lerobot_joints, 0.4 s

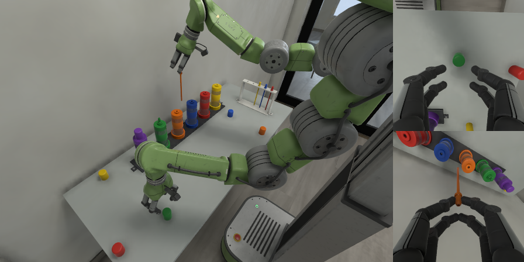R joints -21 29 41 50 141 120 45, 672 40 1126, 37 17 -91, -43 90 0, 6, tips 18 -11 145, 18 11 145, -18 5 143, -18 -6 143. L joints 36 0 15 85 136 125 10, 393 428 847, 0 0 -100, 0 100 0, 47, tips 18 31 147, 18 -31 147, -18 -31 146, -18 31 147. Torso joints 814. Base. Camera 97 611 1507, 45 -57 -69, -77 -64 2
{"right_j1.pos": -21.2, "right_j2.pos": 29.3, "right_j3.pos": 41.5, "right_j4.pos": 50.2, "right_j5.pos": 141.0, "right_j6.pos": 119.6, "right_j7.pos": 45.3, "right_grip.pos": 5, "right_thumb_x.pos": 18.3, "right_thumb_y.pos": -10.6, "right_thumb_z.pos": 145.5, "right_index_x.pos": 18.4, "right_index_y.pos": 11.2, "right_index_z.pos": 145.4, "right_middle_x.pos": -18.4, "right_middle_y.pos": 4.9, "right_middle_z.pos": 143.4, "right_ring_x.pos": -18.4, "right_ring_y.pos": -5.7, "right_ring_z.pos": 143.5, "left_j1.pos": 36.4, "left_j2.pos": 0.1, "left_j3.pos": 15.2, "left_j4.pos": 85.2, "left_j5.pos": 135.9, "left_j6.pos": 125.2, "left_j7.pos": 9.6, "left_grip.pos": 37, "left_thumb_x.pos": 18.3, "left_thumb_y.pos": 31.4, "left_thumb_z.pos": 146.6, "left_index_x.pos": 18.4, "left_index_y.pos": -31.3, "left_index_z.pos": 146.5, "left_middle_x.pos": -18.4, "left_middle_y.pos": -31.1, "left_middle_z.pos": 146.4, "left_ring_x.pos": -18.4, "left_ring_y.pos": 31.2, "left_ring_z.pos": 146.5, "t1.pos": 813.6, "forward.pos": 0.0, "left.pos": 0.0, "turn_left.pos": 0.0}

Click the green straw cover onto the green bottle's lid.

{"right_j1.pos": -25.1, "right_j2.pos": 31.1, "right_j3.pos": 38.0, "right_j4.pos": 49.4, "right_j5.pos": 141.4, "right_j6.pos": 116.0, "right_j7.pos": 50.6, "right_grip.pos": 0, "right_thumb_x.pos": 18.3, "right_thumb_y.pos": 4.3, "right_thumb_z.pos": 138.2, "right_index_x.pos": 18.4, "right_index_y.pos": -10.7, "right_index_z.pos": 134.4, "right_middle_x.pos": -18.4, "right_middle_y.pos": -10.2, "right_middle_z.pos": 135.5, "right_ring_x.pos": -18.4, "right_ring_y.pos": 9.6, "right_ring_z.pos": 135.6, "left_j1.pos": 36.5, "left_j2.pos": 0.2, "left_j3.pos": 15.2, "left_j4.pos": 85.2, "left_j5.pos": 136.0, "left_j6.pos": 125.2, "left_j7.pos": 9.5, "left_grip.pos": 37, "left_thumb_x.pos": 18.3, "left_thumb_y.pos": 30.9, "left_thumb_z.pos": 146.5, "left_index_x.pos": 18.4, "left_index_y.pos": -31.4, "left_index_z.pos": 146.5, "left_middle_x.pos": -18.4, "left_middle_y.pos": -31.3, "left_middle_z.pos": 146.2, "left_ring_x.pos": -18.4, "left_ring_y.pos": 31.0, "left_ring_z.pos": 146.7, "t1.pos": 813.6, "forward.pos": 0.0, "left.pos": 0.1, "turn_left.pos": 0.0}
